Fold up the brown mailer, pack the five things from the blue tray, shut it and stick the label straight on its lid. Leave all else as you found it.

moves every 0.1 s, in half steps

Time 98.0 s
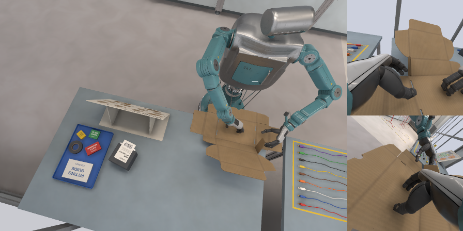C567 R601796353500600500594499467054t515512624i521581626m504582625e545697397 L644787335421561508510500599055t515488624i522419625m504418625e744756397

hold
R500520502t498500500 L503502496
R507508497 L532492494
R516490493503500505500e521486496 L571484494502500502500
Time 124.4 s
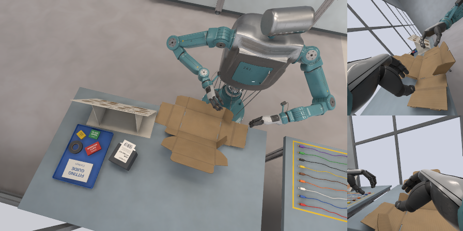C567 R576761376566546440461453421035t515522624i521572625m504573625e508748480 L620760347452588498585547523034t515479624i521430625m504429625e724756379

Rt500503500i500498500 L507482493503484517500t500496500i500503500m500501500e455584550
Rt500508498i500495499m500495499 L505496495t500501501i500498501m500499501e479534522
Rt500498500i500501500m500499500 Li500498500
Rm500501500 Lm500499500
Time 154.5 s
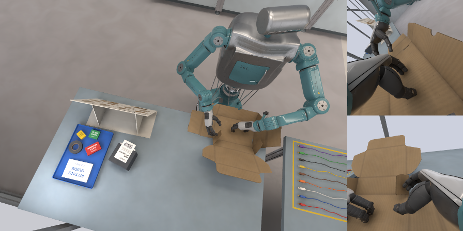C567 R571785349568566467456500410055t515511624i521581625m504582625e526776451 L612797350501600499599499487055t515488624i521418625m504418625e702742366

R416506511493474486500
R409506518496486489500 Li500500501
R399498533t500497500i500504500m500503500
R395496552499502496500t500492500i500509500m500509500
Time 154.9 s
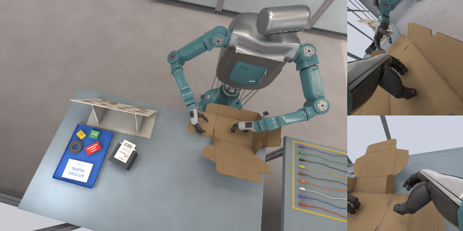C567 R552785355574560471464500407058t515510624i521584625m504584625e510762460 L612797350500600500599500487055t515488624i522418625m504419625e703742366

R403498566497506495500m500508500e445414579 Lt497493499
R445510579496510491500e457414579
R489518584496512489500 Lm501499500
R513522584495512487500 Li499500500
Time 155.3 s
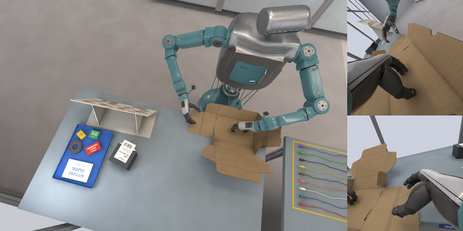C567 R542787371575555463457499410071t515504624i521590625m504590625e501745477 L612797350500600500599500486054t514487624i522418626m504419625e703742366

R520520582495512485500 Lt498494500
R521518578495512485500
R519518577495512487500 Lt499494500
R525522587494512489500
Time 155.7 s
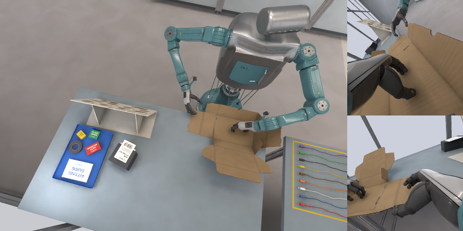C567 R546790388576545454449499414071t515504624i521590625m504590625e505742493 L612797350500600500599500486054t514488624i521418625m505418625e703742366

R540528602496510489500 Lm499499500
R560526594498508491500 Lt500494500
R582520560499504496500 Lt500494501
R596512520
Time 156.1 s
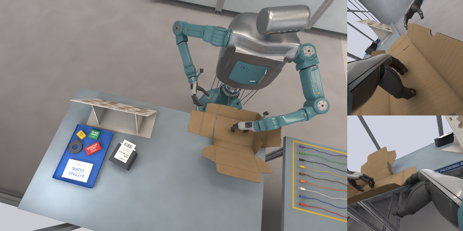C567 R558794404576541449444500417071t515504624i521590625m504590625e518746511 L612797350500600500599500486055t514488624i521418625m504418625e703742366

R599506487e641608541
R572498466500494500500e596588499 Lt500495500
R525490448498490500500 Lt501495500m500501500
R499482436494484501500 Lt501496500
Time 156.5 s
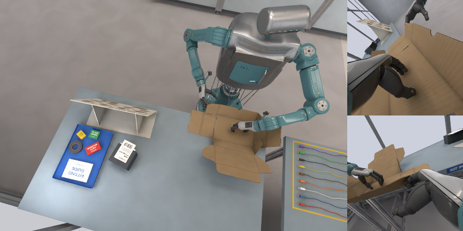C567 R572793397578540451448498415071t515504624i521590625m504590625e538764513 L612796350501600499599499486054t514487625i521418625m504418625e702742366

R498474428491478502500
R516470432492474500500 Lt501496500
R538472442494472499500i500501500
R557484459498474498500
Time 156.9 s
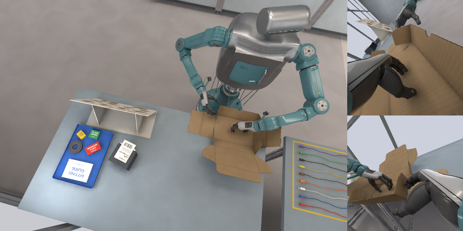C567 R578787385586538465465493407071t515504624i521590625m504590625e524768495 L612796350501600499599499486054t514488625i521418625m504418625e702742366

R570500478502480498500 Lt502496500
R570516496504484499500
R559526512506486499500
R528520512504492499500
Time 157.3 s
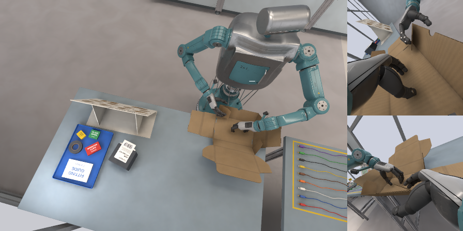C567 R591790386589538476475497403072t515503624i521590625m504591625e527774488 L612796350500600499599500486054t515488625i521418625m504418625e702742366

R486498499498502500500 Lt502497500
R453482490496510501500
R432476492496514501500
R428486504496516501500
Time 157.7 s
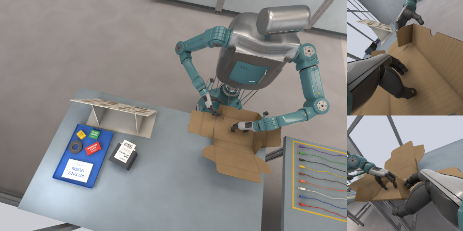C567 R580787384587537468468494405072t515503624i521590625m504591625e524770490 L612797350500600499599500486054t515488624i521418625m504418625e702742366

R438500516498518502500 Lt502497500
R458508518500514502500
hold
hold
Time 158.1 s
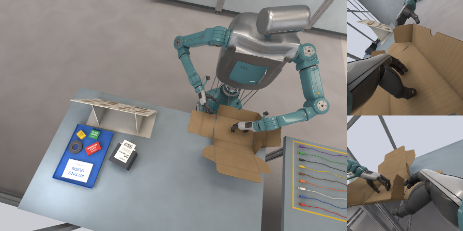C567 R573787387584538461461493408072t515503624i521590625m504591625e521764496 L612797350500600499599500486054t515488624i521418625m504418625e702742366

hold
hold
R471476500t500499500i500501500m500501500 Lt503497500
R445450497500500498500t500497500i500503500m500503500
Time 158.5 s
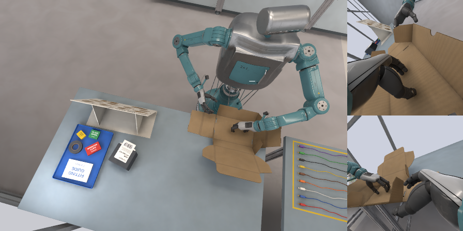C567 R571786387584538461461493408072t515503624i521591625m504591625e519762496 L612797350500600499599500486054t515488624i521418625m504418625e702742366

R449448479501498494500e425422466
R462462457502496492500e456466456
R468468448500496490500e502526468 Lt503497500
R474470429500492482500e526566452
